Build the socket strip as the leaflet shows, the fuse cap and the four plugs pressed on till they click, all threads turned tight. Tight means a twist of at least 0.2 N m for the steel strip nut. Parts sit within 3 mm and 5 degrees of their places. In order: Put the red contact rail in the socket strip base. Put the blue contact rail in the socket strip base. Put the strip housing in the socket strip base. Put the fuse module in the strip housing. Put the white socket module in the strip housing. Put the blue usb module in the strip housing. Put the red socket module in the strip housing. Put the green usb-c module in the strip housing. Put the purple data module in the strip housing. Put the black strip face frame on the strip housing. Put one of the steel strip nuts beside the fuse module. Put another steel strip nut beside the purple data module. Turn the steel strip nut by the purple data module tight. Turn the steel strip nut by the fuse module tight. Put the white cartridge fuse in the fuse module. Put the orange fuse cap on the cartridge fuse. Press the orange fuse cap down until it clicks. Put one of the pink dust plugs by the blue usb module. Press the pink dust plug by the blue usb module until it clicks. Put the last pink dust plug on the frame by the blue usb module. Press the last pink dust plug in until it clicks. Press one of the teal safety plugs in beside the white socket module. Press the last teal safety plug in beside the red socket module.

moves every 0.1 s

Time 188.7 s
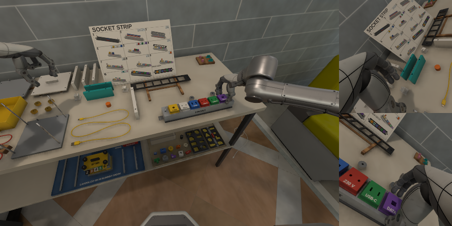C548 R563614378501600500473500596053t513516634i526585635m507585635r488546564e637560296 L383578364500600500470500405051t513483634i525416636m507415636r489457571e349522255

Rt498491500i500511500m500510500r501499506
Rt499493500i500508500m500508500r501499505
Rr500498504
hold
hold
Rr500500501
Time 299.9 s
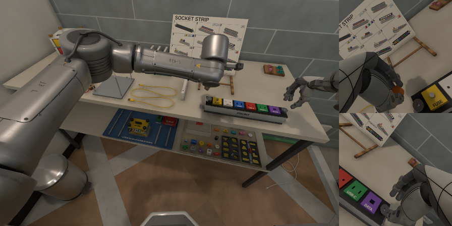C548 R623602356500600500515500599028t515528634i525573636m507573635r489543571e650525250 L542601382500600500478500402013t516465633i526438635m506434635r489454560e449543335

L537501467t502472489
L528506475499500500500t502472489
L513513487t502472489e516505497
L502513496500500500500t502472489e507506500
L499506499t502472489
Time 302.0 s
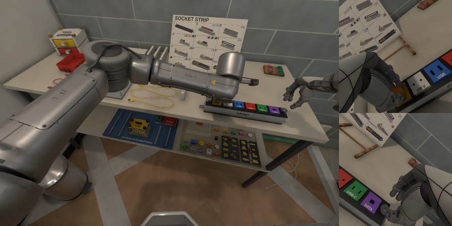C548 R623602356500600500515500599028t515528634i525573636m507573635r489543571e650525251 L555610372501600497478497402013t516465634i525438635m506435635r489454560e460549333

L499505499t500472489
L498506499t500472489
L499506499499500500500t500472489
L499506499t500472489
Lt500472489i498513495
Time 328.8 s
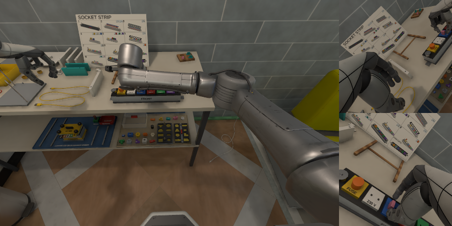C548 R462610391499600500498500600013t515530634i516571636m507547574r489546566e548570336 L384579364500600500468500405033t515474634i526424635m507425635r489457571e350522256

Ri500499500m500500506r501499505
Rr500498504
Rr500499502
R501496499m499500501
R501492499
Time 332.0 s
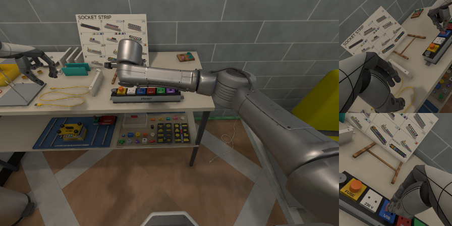C548 R462607391499600500498500600000t517542635i518555636m507547579r489544570e548568336 L384579364500600500468500405033t515474634i526424635m507425635r489457571e350522256

R502505500t502512497i501491497m500500499r500500499
Rt503514495i502488495m500500496r500500497
Rr500500497
R501505500t501512497m500500497r500500497
Rt501510497i501489496m500500497r500500497
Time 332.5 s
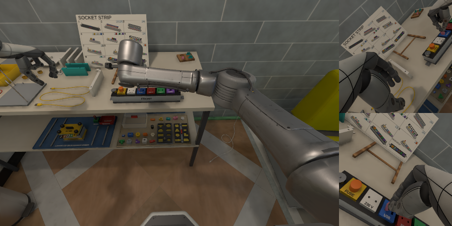C548 R462607392499600500498500600000t517544634i519555635m507547575r489544567e548569336 L384579365500600500469500405033t515474634i526424635m507425635r489457571e350522256

Rt501511497i501488496m500500497r500500497
R502505499t501512496i502486495m500500497r500501497
R502507499500499500500t501513496m500500497r500501497
R502509499t501513496m500500497r500501497
R502511499500499500500t501513496m500501497
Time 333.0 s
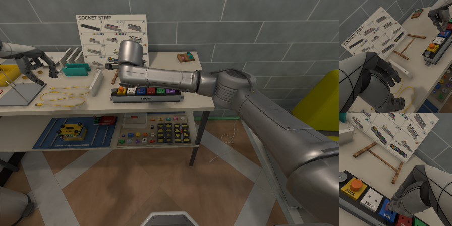C548 R462607392499600501497499600000t517544635i518555635m507547570r489545562e548569336 L384579365500600500468500405033t515474634i526424635m507425635r489457571e350522257

R502513499t501513496r500501498
R502515499499499499500t501507498i501495498m500501501r500501501
Rt501506498m500500504r500500503
Rt501513495i502486494m500500502r500500502
R502511499500500500500t501513496m500500499r500500499
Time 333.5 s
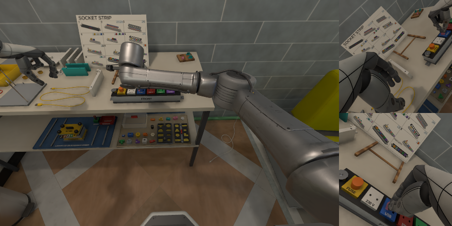C548 R462609392499600501495499600000t518545635i518556636m507548572r489545563e548570337 L384579365500600500469500405033t515474634i526424635m507425635r489457571e350522257

Rt501513496m500500497
Rt501513496r500501498 L501499500
R501507499t501509496i502489496m500500501r499500500e499499500
R501502499t499498498i500501499m500499505r500498505
R501499499t498489500i499512500m500498508r500497508
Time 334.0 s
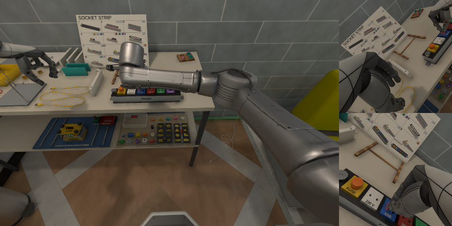C548 R462609392499600501495499600000t517544634i518556635m507548571r489545563e549569336 L384579365500600500468500405033t515474634i526424635m507425635r489457571e350522257

R501498499t498487500i498515500m500499508r500498509
Rt498488501i498516501m500499504
Rt499492500i499506500m500500502
R501494498t500498500i500501500m500501502
R501489499
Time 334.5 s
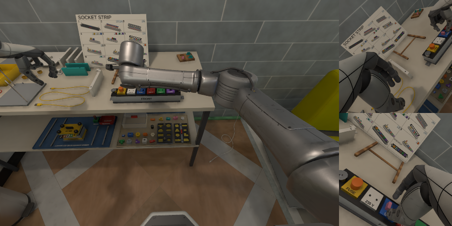C548 R462607391499600500495500600013t515530634i516571635m507546579r489543572e549568336 L384579364500600500468500405033t515474634i526424635m507425635r489457571e350522256

R501486499t500501500i500499500
R501487499
R501490499
hold
hold
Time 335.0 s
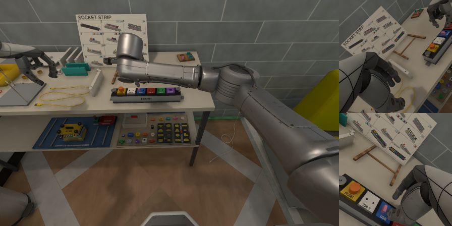C548 R462602391499600500495500600012t515531634i516570635m507547580r489543572e549566337 L384579364500600500468500405033t515474634i526424635m507425635r489457571e350522256

hold
B501500500
B505498503
B512496507
B521494511
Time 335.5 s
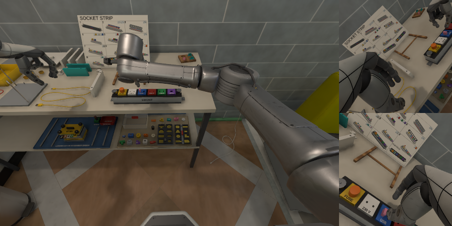C548 R462602392499600501495499600012t515531634i516570635m507547580r489543572e549566336 L384579365500600500469500405033t515474634i526424635m507425635r489457571e350522256

B529492514
R501501501 B535490517
B540489520
B545487523
B548486525
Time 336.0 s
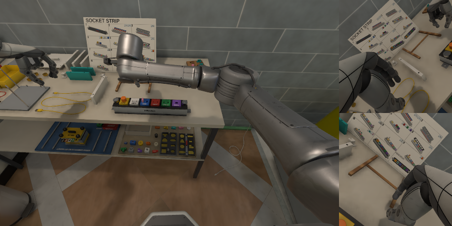C548 R462602391499600500495500600012t515531634i516570635m507547580r489543572e549566334 L384579365500600500469500405033t515474634i526424635m507425635r489457571e350522255

B551486527
B553486527
B552486526
B550486526
B548487525
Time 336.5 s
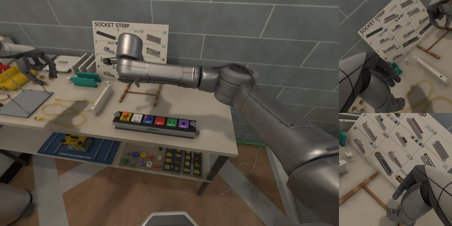C549 R462603391499600500495500600012t515531634i516570635m507547580r489543572e549566333 L384579364500600500469500405033t515474634i526424635m507425635r489457571e350522254

B545487523
B540489520
B533490517
B527492514
B520494511
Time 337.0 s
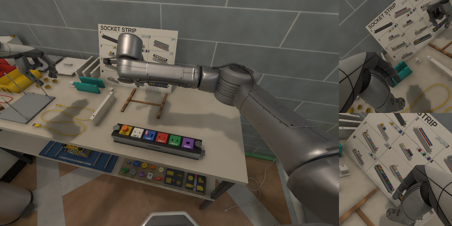C549 R462603390499600500495500600012t515531634i516570635m507547580r489543572e549566334 L384579364500600500469500405033t515474634i526424635m507425635r489457571e350522254

B512497506
hold
hold
R503498498t500499500i500501500
R512499501500496500500t500498500i500502500
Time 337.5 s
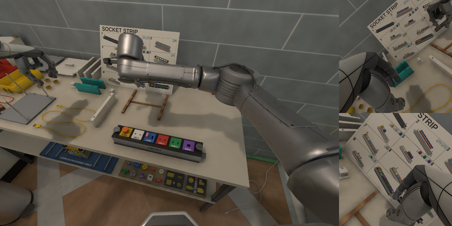C548 R463602391499600501494499600013t515530634i517571635m507547580r489543572e549566337 L384579364500600500468500405033t515474634i526424635m507425635r489457571e350522256

R523500503500492500500
R535500504500488500500
R543499504500484500500
R546498504500483500500e551499496
R546498504499483500500e550497493
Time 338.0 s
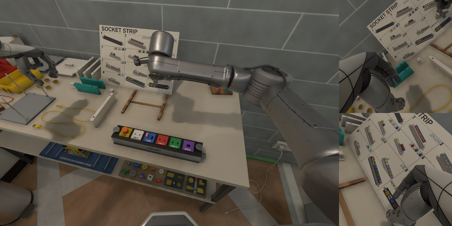C549 R481602393500600501471499596015t515529634i517572635m507547580r489543572e572567336 L384579364500600500468500405033t515474634i526424635m507425635r489457571e350522255

R546499504499483500500e547496491
R546500504500483500500
R546499504500483500500
R546499505499482500500
R547499505499483500500
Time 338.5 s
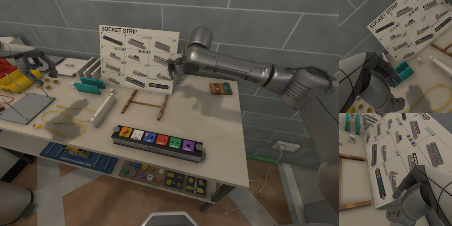C548 R508602396500600500438500579015t515529634i517572635m507547580r489543572e596564329 L384579364500600500468500405033t515474634i526424635m507425635r489457571e350522256

R546499504500483500500
R546498504500483500500
R546499504499483500500
R546499504499483500500
R546499505500483500500
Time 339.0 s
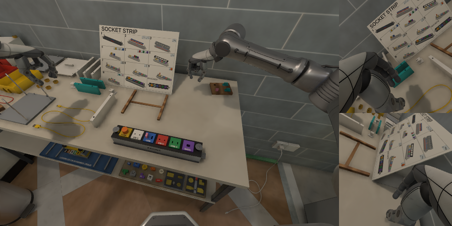C548 R533602399500600500416500555015t515529634i517572635m507547580r489543572e612560321 L384579364500600500469500405033t515474634i526424635m507425635r489457571e350522256

R546499505500482500500
R546499504500482500500
R546499504500483499500
R545500504500483499500
R538506503500485499500
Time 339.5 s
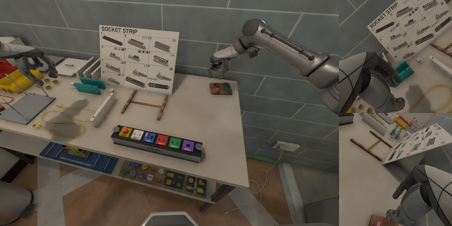C548 R558603402499600501403499525015t515529634i517572635m507547580r489543572e617558318 L383579364500600500469500405033t515474634i526424635m507425635r489457571e350522256

R529514502500489499500
R516518501499494499500e493505504
R506517500e494505503
R501510499
hold
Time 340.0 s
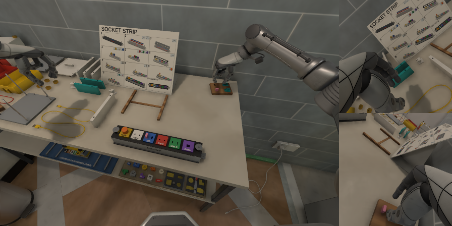C549 R564610403500600500402500518015t515529634i517572635m507547580r489543572e615561318 L384579364500600500468500405033t515474634i526424635m507425635r489457571e350522255

R500499499501500500500
hold
R500500499500499500500
R500505499500494500500
R499510500500490500500
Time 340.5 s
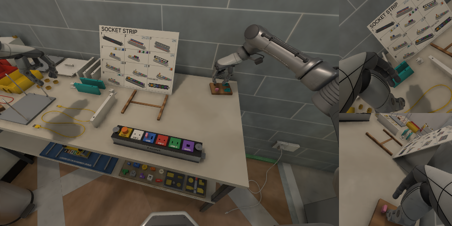C548 R563612403500600500401500511015t515529634i517572635m507547580r489543572e614562319 L383579364500600500469500405033t515474634i526424635m507425635r489457571e350522256

R499516500500490500500
R500520500500492500500
R500519499
R500515498
R501508498
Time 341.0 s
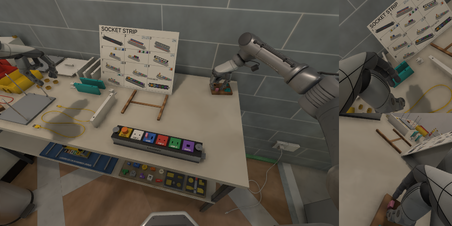C549 R563621403500600500400500502015t515529634i517572635m507547580r489543572e609567322 L384579364500600500468500405033t515474634i526424635m507425635r489457571e350522255

hold
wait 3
R500499499
R500499500
hold
hold
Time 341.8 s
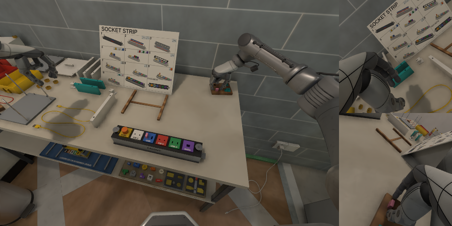C549 R563622404500600500400500502015t515529634i517572635m507547580r489543572e609567322 L384579364500600500469500405033t515474634i526424635m507425635r489457571e350522255

hold
R501499497
hold
R501499498500501500500
hold
hold
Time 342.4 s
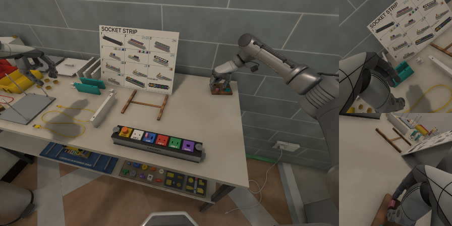C549 R563622403500600500400500503015t515529634i517572635m507547580r489543572e609567321 L383579364500600500469500405033t515474634i526424635m507425635r489457571e350522255

Rt500502500i499499500
Rt501505500i500495500
hold
Rt501504500i501495500
Rt501503500i501495500
Rt500503500i500495500
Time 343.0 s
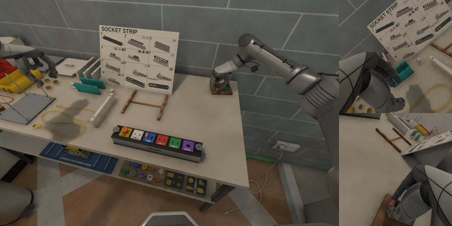C549 R563622403500600500400500503006t516535634i517565636m507547580r489543572e609567321 L384579364500600500468500405033t515474634i526424635m507425635r489457571e350522255

Rt500503500i500495500
Rt500504499i500495498r500500499
Rt501512496i502488495m500500497r500500497
Rt502521493i504481492
Rt502522492i504480492m500500496r500500497
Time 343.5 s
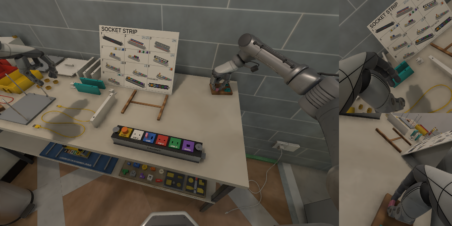C549 R563622403500600500400500503003t516536634i518563635m507548578r489543569e609567321 L383579364500600500469500405033t515474634i526424635m507425635r489457571e350522255

R501497499t502522492i503479492m500500497r500500497
R500494500t502521492m500500497r500500497
R500490500t502521492m500500497r500500497
R500487499t502521492m500500497r500501497
R501484498t502520493i504478491m500500497r500501497
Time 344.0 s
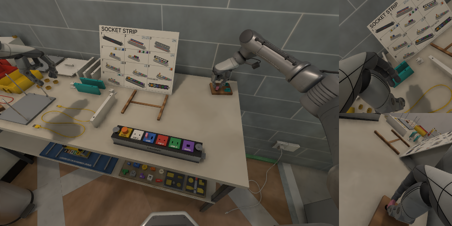C549 R563617403500600500400500503002t516537634i517563635m507548573r489544564e610565322 L384579364500600500468500405033t515474634i526424635m507425635r489457571e350522255

R501483498t502520493m500500497r500501497
R501489499t502520493m500500497
Rt502521492m500500497r500501498
Rt502521492m500501497
Rt502521492r500502499
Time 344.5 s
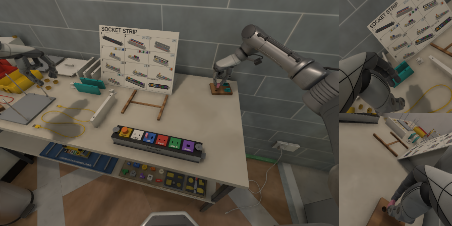C549 R563614403500600500400500503003t516537634i517563635m507549568r489545561e610563322 L383579364500600500469500405033t515474634i526424635m507425635r489457571e350522255

R500498498t502521492e498496502
R500491498t501521492
R501482499t501521492
R501473499t501521493
R501469498t501521493
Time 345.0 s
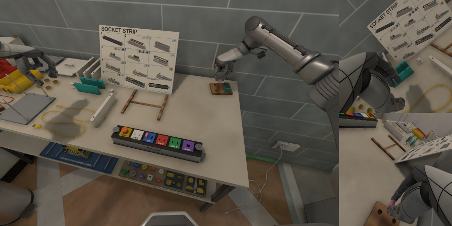C549 R563607403500600500400500503003t516537634i517563635m507549568r489547560e611559322 L383579364500600500468500405033t515474634i526424635m507425635r489457571e350522255

R501474498t501521492
R500481499t501521492
R500490499t501521492
Rt501521492
Rt501521492
Rt501521492
Rt501521492
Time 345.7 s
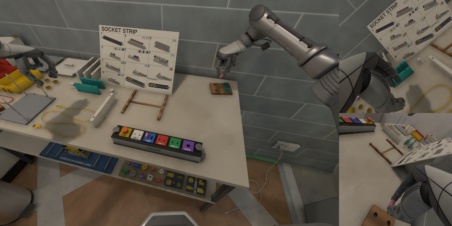C549 R563599403500600500400500503003t516537634i517563635m507549568r489547560e611555322 L384579364500600500468500405033t515474634i526424635m507425635r489457571e350522255

Rt501521492 B493499495
Rt501521492 B481498487
Rt501521492 B467498477
Rt501520492 B455497469
Rt501520492 B447497464
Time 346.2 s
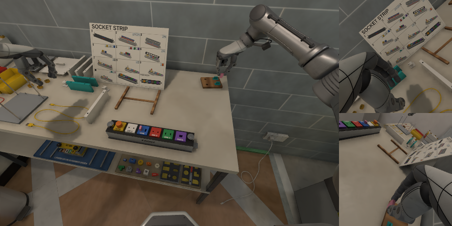C549 R563599402500600500400500503003t516537634i517563635m507549568r489547560e612555320 L384579363500600500468500405033t515474634i526424635m507425635r489457571e350521253

Rt501521493 B442497461
Rt501521493 B440497459
Rt501521493 B442497460
Rt501521492 B448497464
Rt501521492 B456497469
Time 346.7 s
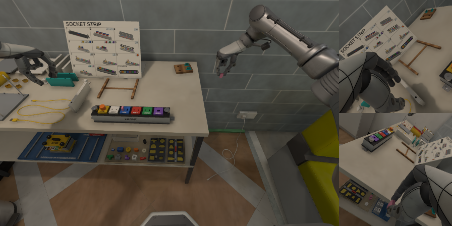C548 R563598403500600500400500503003t516537634i517563635m507549568r489547560e612555319 L383579364500600500468500405033t515474634i526424635m507425635r489457571e350522255

Rt501521492 B467497477
Rt501521492 B480498486
Rt501521492
Rt501521492
Rt501521492
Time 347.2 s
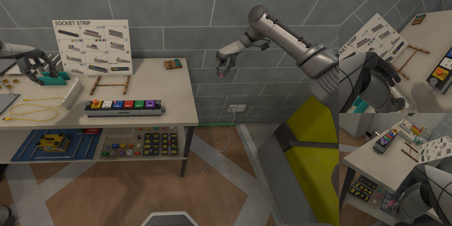C548 R563599404500600500400500503003t516537634i517563635m507549568r489547560e610556323 L383579365500600500469500405033t515474634i526424635m507425635r489457571e350522257

Rt501521492
Rt501521492
Rt501521492
Rt501521492
Rt501520492
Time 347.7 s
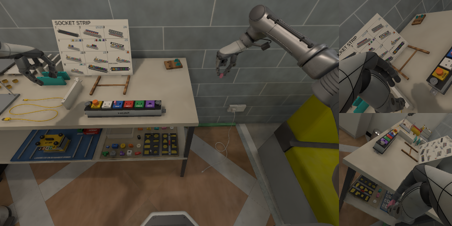C548 R563598403500600500400500503003t516537634i517563635m507549568r489547560e611555323 L383579364500600500468500405033t515474634i526424635m507425635r489457571e350522256

Rt501520492
Rt501521492
R498499497500501500500t501521493
R488499494500505500500t501521493
R477499492501509500500t501521493
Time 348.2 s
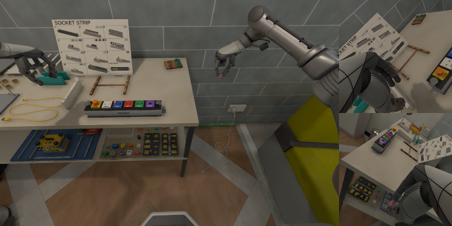C549 R560599402500600500400500506003t516537634i517563635m507549568r489547560e612556322 L383579364500600500468500405033t515474634i526424635m507425635r489457571e350522255

R464499488501513500500t501521492
R455499484500517501500t501521492
R452499483500518501500t501521492
R451499484501518501500t501521492e499501500
R451500484501518501500t500521492e494501504
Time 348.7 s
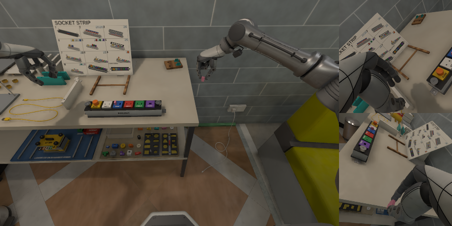C548 R537599395501600500407500536003t516537634i517563635m507549568r489547560e614557320 L383579364500600500469500405033t515474634i526424635m507425635r489457571e350522256

R451499484501518501500t500521492e489504507
R451499484501518501500t500520492e484507510
R451499484501518501500t500520492e478509513
R452499483501519501500t500521492e473510515
R452499484501519501500t500521493
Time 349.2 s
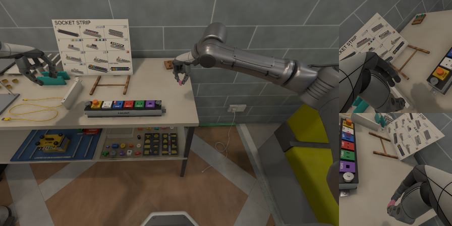C548 R509598387500600502425499566003t516537634i517563635m507549568r489547560e605560326 L384579364500600500469500405033t515474634i526424635m507425635r489457571e350522256

R451499484501518501500t500521493
R451499484501518501500t500521493
R452499484500518500500t500521492
R452499484500518500500t500521492
R452500484501518500500t500521492
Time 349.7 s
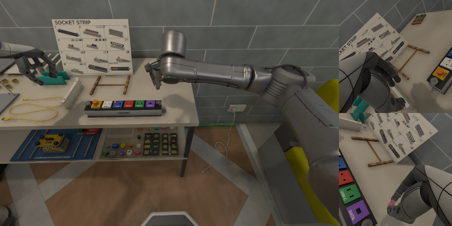C548 R482598379500600502452499588003t516537634i517563635m507549568r489547560e580565335 L384579364500600500469500405033t515474634i526424635m507425635r489457571e350522256

R452499484501518500500t500521492e441501509
R452499484501519500500t500521492e438497506
R452499484501519500500t500521492
R452499483501518500500t500521492e437495497
R455501484501516500500t500520492e442480496
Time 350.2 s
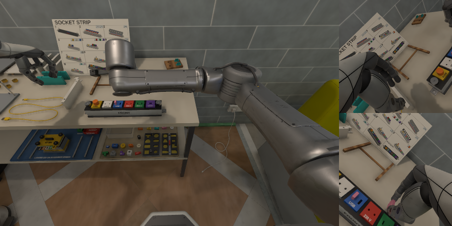C549 R455598370501600503486498599003t516537634i517563635m507549568r489547560e547564337 L384579364500600500469500405033t515474634i526424635m507425635r489457571e350522256

R464509487501513500500t500520492e455477495
R476516492501510500500t500521492e466489494
R489519496t500521493e483503495
R498517498t500521493
R502509499t500521493
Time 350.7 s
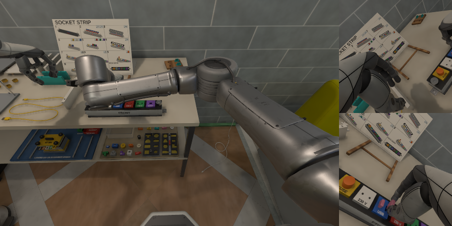C548 R443607367502600503501497600003t516537634i517563635m507549568r489547560e532560334 L384579364500600500468500405033t515474634i526424635m507425635r489457571e351522256

R502502499t500521492
Rt500521492
Rt500521492
Rt500521492
Rt500521492
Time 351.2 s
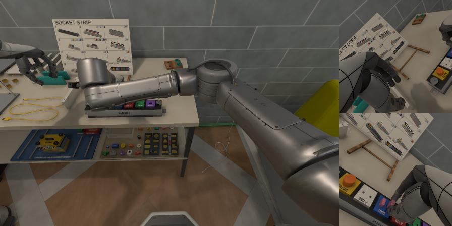C548 R443608367502600503500497600003t516537634i517563635m507549568r489547560e532560334 L384579364500600500469500405033t515474634i526424635m507425635r489457571e350522256

R502499499t500521492
R502499498t500520492
Rt500520492
Rt500521492
Rt500521493
Rt500521493
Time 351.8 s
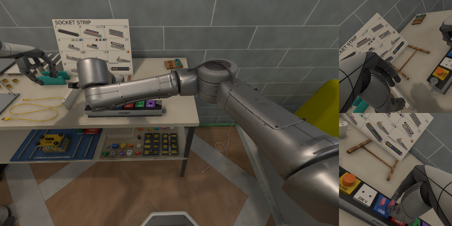C548 R444608367502600503500497600003t516537634i517563635m507549568r489547560e533560334 L384579364500600500468500405033t515474634i526424635m507425635r489457571e350522256

R502499500500500501500t500521493
R502500500499500502500t500521492
R502500500t500521492
Rt500521492
Rt500521492
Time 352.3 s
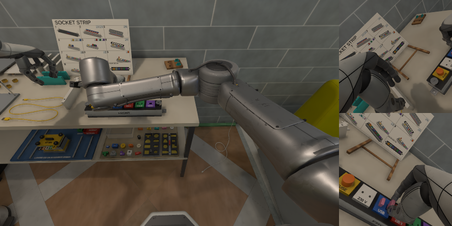C548 R444608367500600502500498600003t516537634i517563635m507549568r489547560e534561335 L384579364500600500468500405033t515474634i526424635m507425635r489457571e350522256

R501499499t500521492
Rt500520492
R501500499t500520492
R501501498499500501500t500521492
R501501498t500521493
R502501499t500520493
R501501499t500521493
